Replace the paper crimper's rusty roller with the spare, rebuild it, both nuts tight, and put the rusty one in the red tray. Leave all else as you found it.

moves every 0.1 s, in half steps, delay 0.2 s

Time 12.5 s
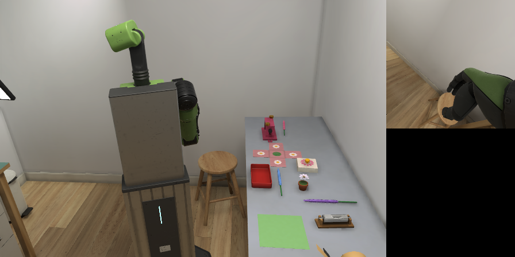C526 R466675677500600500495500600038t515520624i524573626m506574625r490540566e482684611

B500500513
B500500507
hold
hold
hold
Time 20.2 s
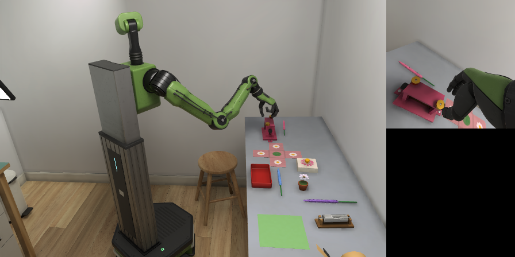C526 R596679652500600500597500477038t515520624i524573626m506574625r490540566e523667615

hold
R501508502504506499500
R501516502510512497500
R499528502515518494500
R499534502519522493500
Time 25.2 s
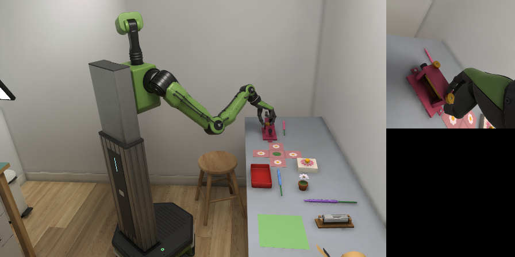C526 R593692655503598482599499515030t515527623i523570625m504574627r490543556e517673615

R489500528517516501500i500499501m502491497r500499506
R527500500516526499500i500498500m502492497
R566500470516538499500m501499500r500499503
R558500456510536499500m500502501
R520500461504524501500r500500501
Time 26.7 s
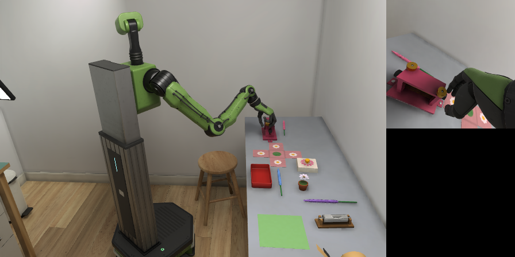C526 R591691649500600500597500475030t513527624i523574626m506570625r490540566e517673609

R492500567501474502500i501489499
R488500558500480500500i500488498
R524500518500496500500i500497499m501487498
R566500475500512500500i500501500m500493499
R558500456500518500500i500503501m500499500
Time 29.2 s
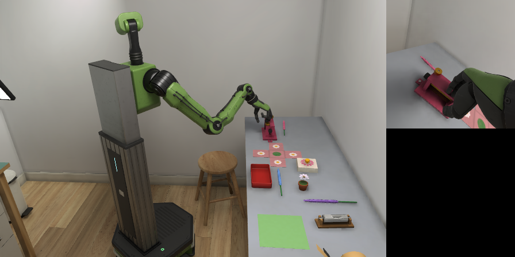C526 R590692662500600500600500496031t515524625i524569626m506569625r490540566e516674617

R556500457500520500500
R520500461500518500500
R497500461500516500500
R498500457500516500500t495504499
R509502458500514500500t491507499
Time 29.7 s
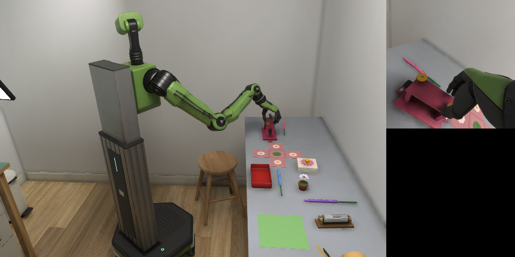C526 R600691655500600501598500481035t521520625i524570626m506570625r490540566e521669615

R512502463500512500500t490512498
R474502483t494517498
R428500504500500500500t499511498
R433498526500490500500t502501500
R471496537500482500500t503497501
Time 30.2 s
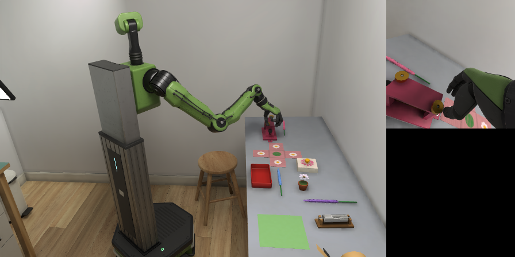C526 R597692647500600500596500471029t512526624i524570626m506570625r490540566e518672609

R499500548500476500500t503496501
R503502562500474500500i501494499
R492502565501474502500t501498500i501488498
R489500557501480502500i500489498m501494499
R526500517500496500500i500497500m501487498
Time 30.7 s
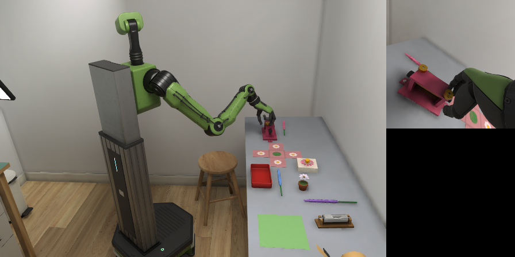C526 R592691656501600500599499487037t515525624i524574626m505579627r490540566e517673615

R567498474500512500500i500501500m500492498
R558500456500518500500i500503501m500499500
R521502458500518500500
R497500459499518498500
R497500455499518498500t494504500m500501500
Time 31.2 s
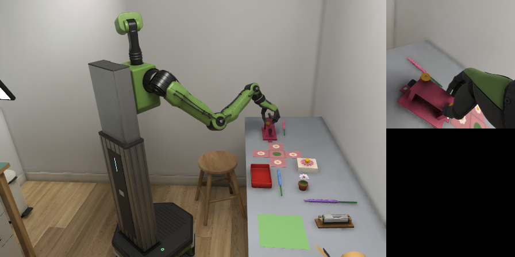C526 R600691656500600500599500485033t518521625i524569625m506569625r490540566e521669616

R511502457498514501500t490506500
R513504465498510501500t489512499
R473502485500506500500t494517498
R426502505t499509498
R433498526500490500500t502500500
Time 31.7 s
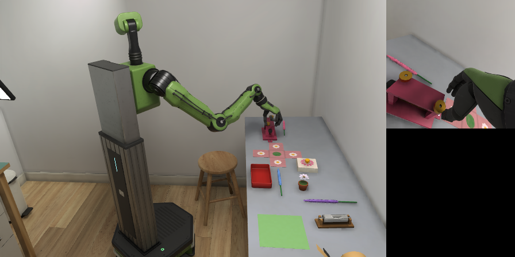C526 R601691647500600500596500472032t512523625i524570626m506570625r490540566e520669611

R471496537500482500500t503497501
R502500549500476500500t503496501
R503502562500474500500i501494499
R492500565500474500500i501489498
R487500556500480500500i500490498m501494499
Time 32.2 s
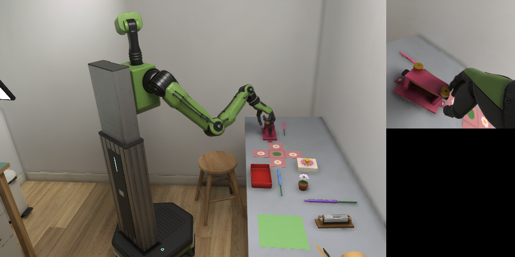C526 R592691653501600500599499483036t514524625i524578626m506572625r490540566e517673613

R526500517501496502500i500498500m501487498
R567500474500512500500i500501501
R558502456500518500500i500502501m500499500
R521502458500518500500m500501500
R497498461500518500500m500502500
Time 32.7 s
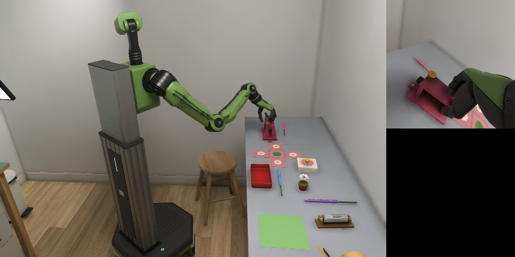C526 R599691657500600500599500488030t515524625i524569626m507568625r490540566e521669617

R498500457499518498500t494504499
R511502457499516498500t493508499
R516502468500510500500t495513498
R491502490t500511498
R459500510t501504499
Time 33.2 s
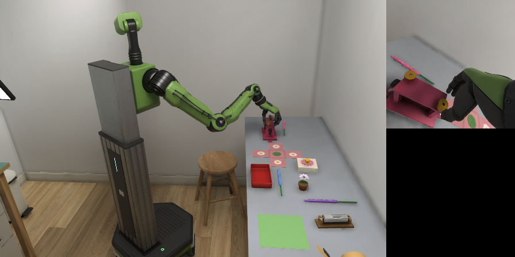C526 R601691648500600500596500473034t512521625i524569626m507570625r490540566e521668612

R459498522500492500500t502499501
R483498526500486500500t502497501
R500502527500486500500
R502504522500490500500
R499502513
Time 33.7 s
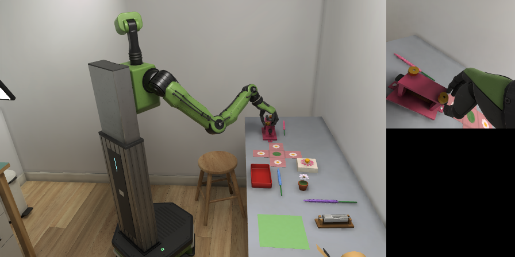C526 R596691651500600500598500478030t514525624i524569626m507570625r490540566e519671612

hold
hold
hold
Rt500504500i500495500m500496500
Rt500505500i500494500m500495500
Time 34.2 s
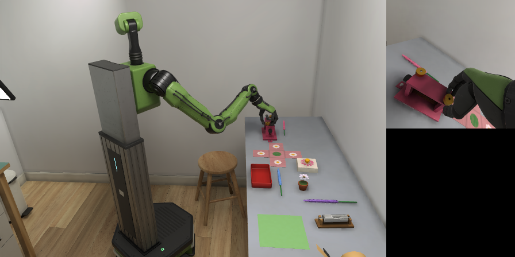C526 R596692653500600500598500481031t515524624i524569626m507570625r490540566e519671613

Ri500494500m500495500
Rt500504500i500493500m500495500
Rt500499500i500499499m500495500
Rm500498500
Rt501507499i499495499m500498499r500500499
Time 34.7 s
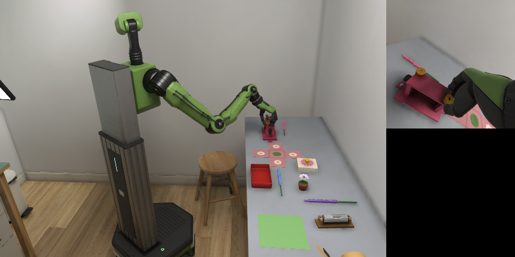C526 R596692653500600500598500481021t514528625i525563626m507564626r490540566e519671613

Rt502512497i499492499m500497498r500500497
Rt501511498i499493499
R498496501t501511497i499493498m499496498r500500497
R498492501r500500497
R498490501
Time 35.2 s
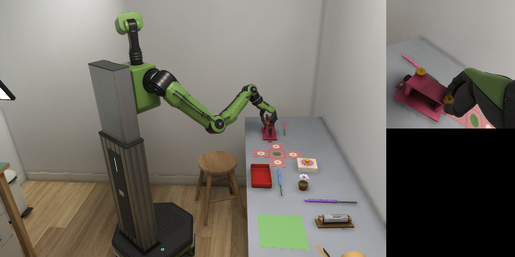C526 R596691653500600500598500481019t515529624i525563626m507563625r490540563e519671613

R498490501r500500497
hold
Rt501509498i498492498r500501497
hold
hold
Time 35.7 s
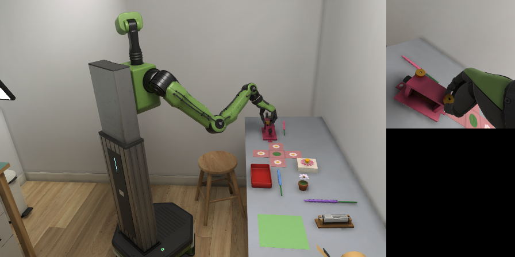C526 R596690653500600500598500481019t514529624i525563626m506563625r490541559e519671613

Rr500501498
R498496501
R498488501500502500500
R498478499
R490472495500504500500t501512497i498491497m500495499r500501500
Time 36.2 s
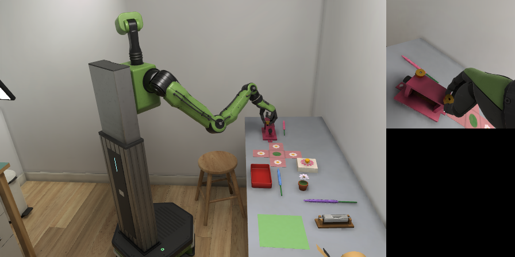C526 R596690653500600500598500481019t514529624i524563626m506563625r490542556e519671614

R482476489500508500500
R464492475500514500500t501510497i498492497m501497499
R448512465500516500500
R446540464498514501500i499493498
R456562469t502512497
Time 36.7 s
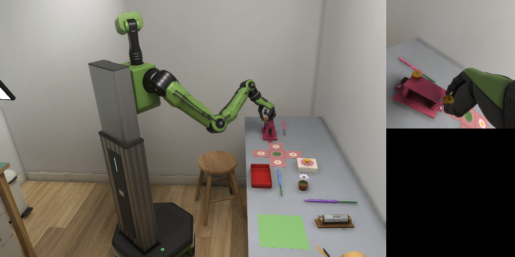C526 R590685650501600500596499473019t514529624i524562626m506563625r490543556e518672609

R462584476t502511497
R467594478501498502500
R473586485501496502500
R482568489500494500500
R490550495500494500500
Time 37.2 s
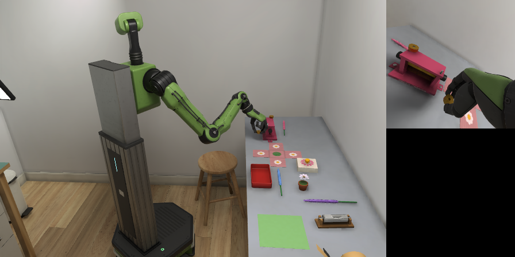C526 R580704642500600499595500470019t514529624i524563626m507563625r490543556e507680597

R496538499500494500500
R501522502
R500508500500498500500
hold
Rt502513497i498492498m500496499
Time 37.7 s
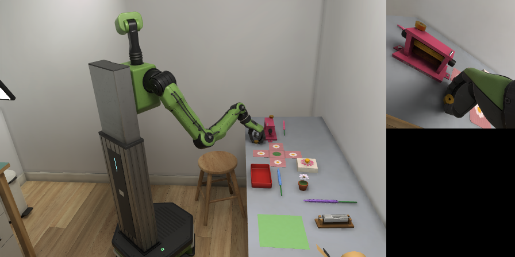C526 R578714641500600500597500474019t514529624i524562626m507563625r490543556e503682595

Rt501510498i499494498m500497499
R500502500500500500500t500503499i500498499m500499499
Rt500499500i500501500m500501500
Rt500498500i500502500m500502500
Rt500497500i500504500m500504500
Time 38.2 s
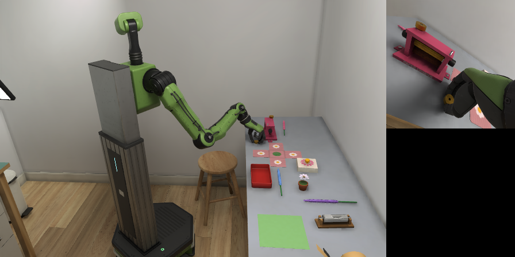C526 R578714641500600500597500474020t514528624i525563626m507563625r490543556e503682595

Rt500496500i500505500m500505500
Rt501491500i500513500m500508500r500498504
Rt501490500i499513500r500499505
Rt501491500i499511500r500499505
Rt501497500i499506499r500499505
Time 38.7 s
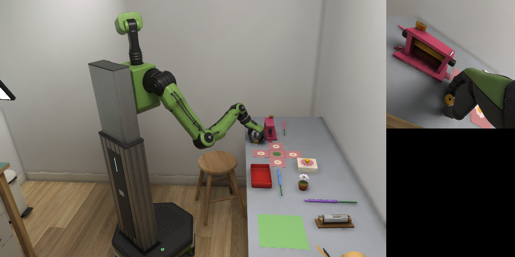C526 R578714641500600500597500474038t515519624i524574625m507572625r490542559e503682595

Rt500503500i499502499r500499505
Ri500502500r500499504
Rt500509499i500497500m500498499r500500501
Rt501513498i500493500m499495499r500500497
Rt501514498i500492500m499494499r500500497
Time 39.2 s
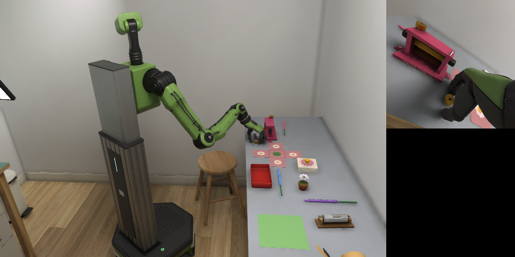C526 R578714641500600500597500474041t515520624i523579625m507573624r490541566e503682595

Rt501510498i500493499r500500497
R500496500t499491502i501500501m500505502r500500503
R501474502496500501500t499487502m501507502
R503450503494500502500t499488502
R507436508494500502500t500496500m500502500r500500501
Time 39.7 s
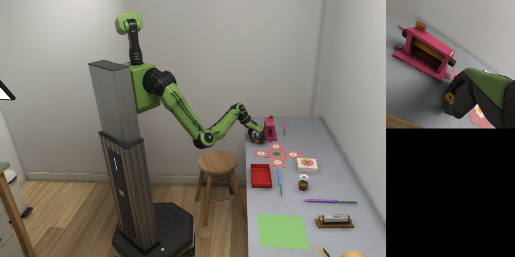C526 R578713641500600499597500474034t515523624i524573625m506572625r490540565e504681595

R511430516
R517418524498498501500t500501500m500499500
R523412531500498500500
R532424539504496499500
R539446547510496497500
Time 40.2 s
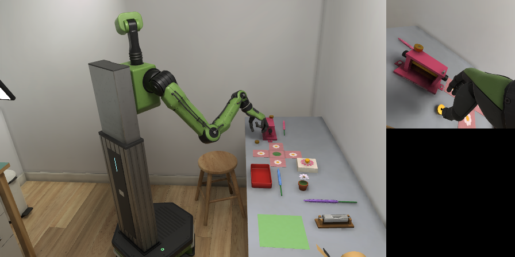C526 R581693646499600497597500475039t515520624i524573626m506574625r490541566e513676604

R551472560515496496500
R561490574520494496500
R570498584522494496500
R571498588523494493500
R564502577521496494500
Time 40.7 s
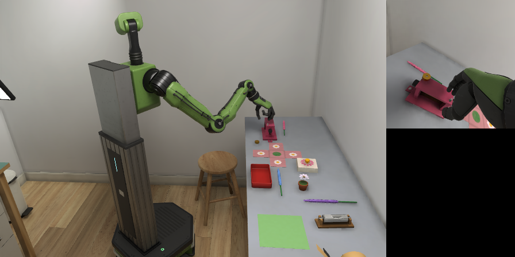C526 R595686663501599510598501480038t515520624i524573626m506573626r490541566e520670619

R551510562517496495500
R532528539512498497500
R513544517
R503536503504500499500
hold
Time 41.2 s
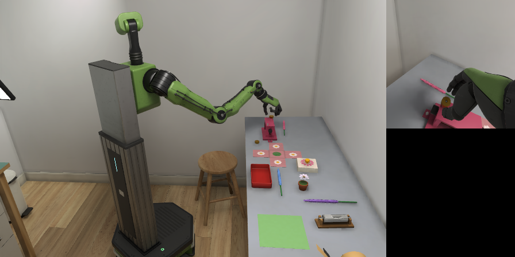C526 R606690677503597522598501482038t515520624i524573626m506573626r490541566e522665630

hold
hold
R500500500
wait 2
Rt500505500i500494500m500494500
hold
Rt500505500i500493500m500494500
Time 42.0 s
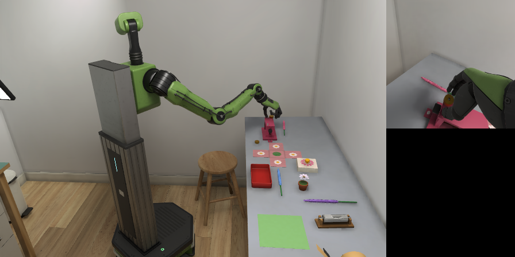C526 R607692677504597523598500482038t515520624i524573626m506573626r490541566e521666629

Rt500504500i500493500m500494500
Rt500504500i500493500m500494500
Rt500504500i500493500m500494500
Rt500505500i499498499m500499499
Rt501508498i499494498m500495498
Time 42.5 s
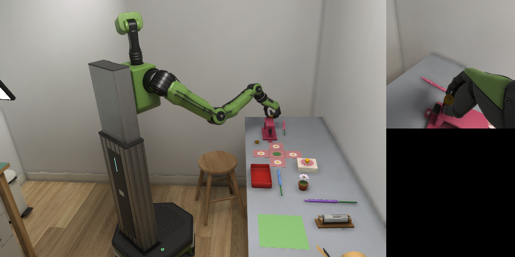C526 R607692677504597523598500482022t515527625i524563626m506564626r490541566e521666629

Rt502524492i497486495m499488494r500500497
Rt504536483i496479491m499481490
R500500500494492500500t505539481i496477491m499480490r500500497
R501498502482478501500t504539481i496477490m499479490r500500497
R501498504473466501500
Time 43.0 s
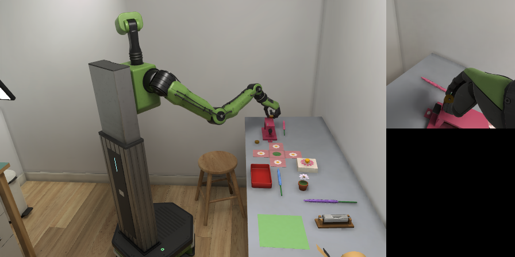C526 R607692677504598522599500484017t516530624i524561626m508562625r490541563e521666629

R500500506471462502500r500500497
R498500507473460500500t505540480r500501497
R498500507474460497500
R497500505474460495500t507539481m494478489r500501497
R497500503476460495500
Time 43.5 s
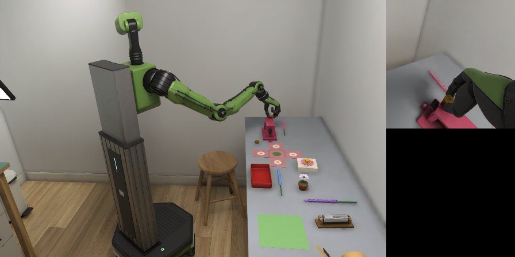C526 R607692678501600498599500516018t514530624i522562626m510563626r490541558e523662633

R495500504475462493500
R495500504476462490500t507540480i498478491m494478488r500501499
R494500502481470491500
R496500501490484495500
hold
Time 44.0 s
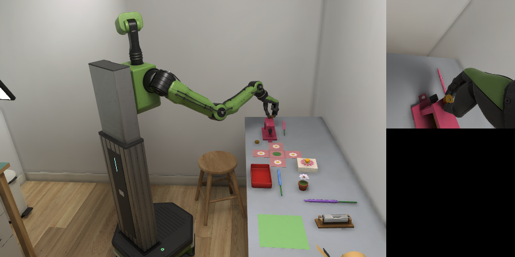C526 R607692678511597480588500547017t514530624i526561625m509563626r490543556e522663634

Rt507539480i493481492
hold
R498498499t504521493i497490497m498488495
R496496495t500501500i502498500m501500500
R492496494t500499500i502500500m501501500
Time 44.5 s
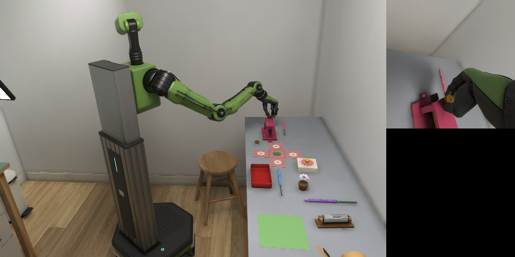C526 R606692678512597479587500549017t514530624i524561626m507563626r490543556e522663634

R488496495t500497500i502501499m501502499
R483498499502504501500t500496500i501502499m500502499
R482498503507510504500t500493500i499506499m499504498r500499502
R480500510512516507500t500495500i497506499m498501498r500499505
R480500518515520508500t500498500i496505499m498498497r500499505
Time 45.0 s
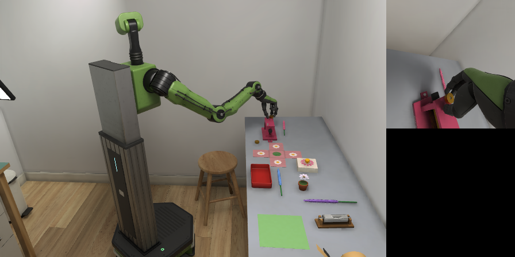C526 R604692678511597481589499546030t515526624i528567626m508574627r490543556e521665633

R478500523517522510500i497501500m498494497r500499506
R476498526517520508500m499491497r500499505
R503500518516522506500m499490497r500499504
R557500502518526505500i500499500m500492498
R577498486514528504500m501499501
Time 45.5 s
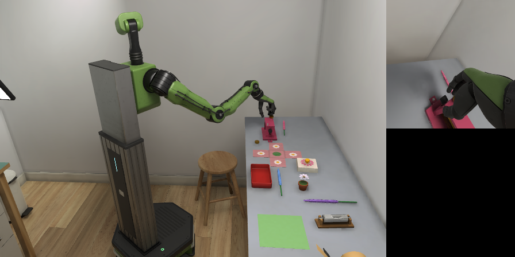C526 R600692683502600494595500530032t515523624i524570625m506570624r490541565e520665636

R548500472507520502500m501502502
R517500464502514499500
R511498457501512498500t497504500
R520500461499510498500
R530502466499506498500t492510499
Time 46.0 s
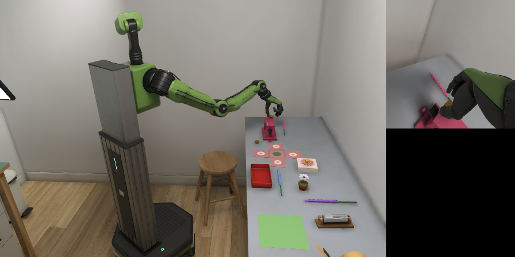C526 R610692678500600500599500513039t521516625i524570625m506570625r490540566e525658635

R507502475499506498500t494514498
R455500480500508500500t499512498
R424498489t501502499
R443496510500496500500t502497500
R474500533500488500500t502496501
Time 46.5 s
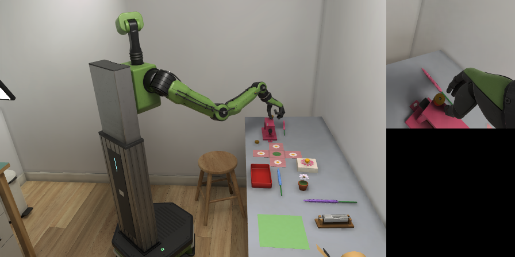C526 R606692671500600500600500506027t513528623i524570625m506570625r490540566e523665629

R486502552501484502500
R481502564501482502500i501494499
R470500561498482501500i501488499
R483502549500486500500i500488499
R535502521i500497500m501485497
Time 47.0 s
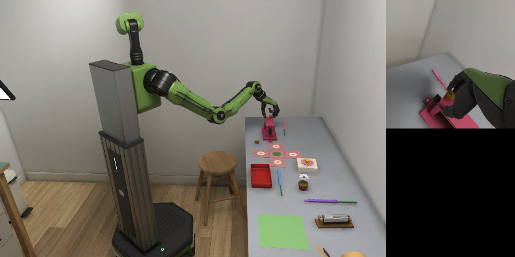C526 R601691681501600500598499518038t514524624i524571625m506582627r490540566e520666633

R574498491500504500500i500501500
R559500473501510502500i500503500m500499500
R525502464500512500500
R511498459499512498500
R517500458499510498500t494504499m500501500
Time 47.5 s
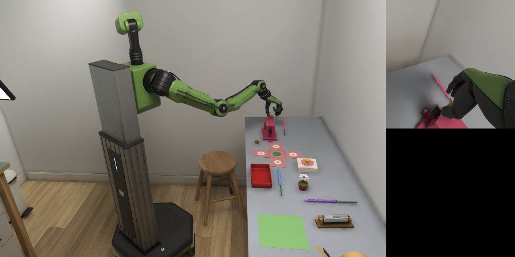C526 R610692680500600500599500516034t521520625i524569625m507569625r490540566e525658636

R527502463500508500500t490508498
R514502471500506500500t491514498
R467500480500508500500t497513498
R426500488t501502500
R435498506500498500500t503498501
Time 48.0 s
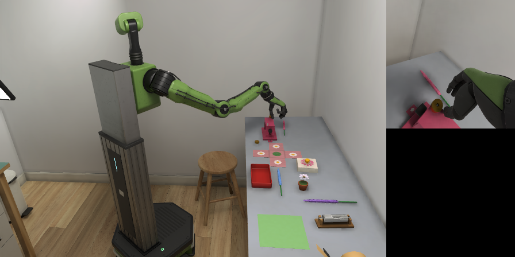C526 R611692672500600500600500507028t512526623i524570625m507570625r490540566e525660631

R469498530500490500500
R487500548501484502500
R482500561500480500500t501499500
R470500563500480500500i501489499
R464502554501484502500i500487499
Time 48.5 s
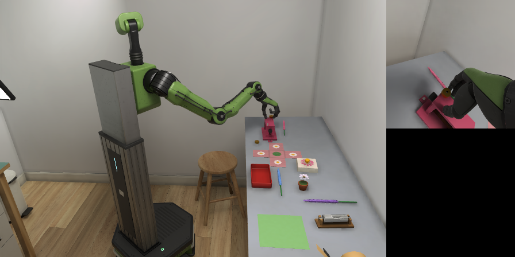C526 R603691677501600500599499514037t515524624i524579626m506575626r490540566e521666631

R474502533i500495500m500485498
R492500509i500501500m499490498
R502500499m500498500
R501500498m500502500
hold
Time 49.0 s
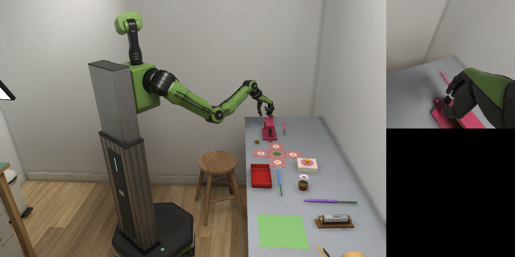C526 R598692684500600500598500522029t515524624i524569625m506567625r490540566e519666635

hold
hold
R508500500
R547500497500502500500
R581500491500506500500
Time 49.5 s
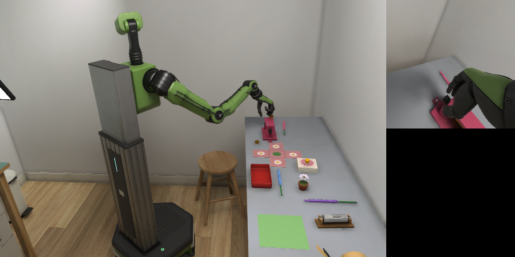C526 R599692684500600500598500521031t515524624i524569625m506570625r490540566e519666635

R567500479500508500500
R530500466500510500500
R511498459499512498500t498501500
R514500456499512498500
R525502464499508498500t490506499
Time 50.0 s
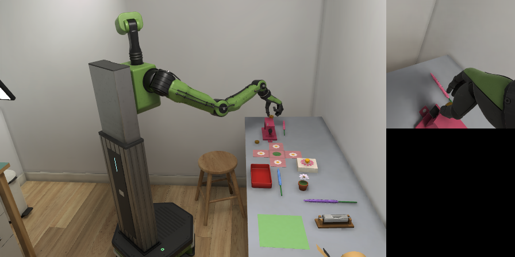C526 R610691679500600500599500514036t523519625i524569625m506570625r490540566e525658636

R523502471500506500500t490512498
R483500478500508500500t495515498
R432500482500508500500t500505499
R429500498500502500500t503499500
R461498522500492500500t503497501
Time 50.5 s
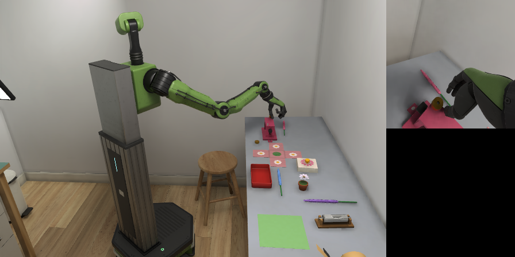C526 R608692672500600500600500507028t512527624i524570625m506570625r490540566e524663629

R484502544500484500500
R484502559501482502500
R474502562501482502500i501491499
R468500555501482502500t501500500i500487499
R508502533498490501500m501487498
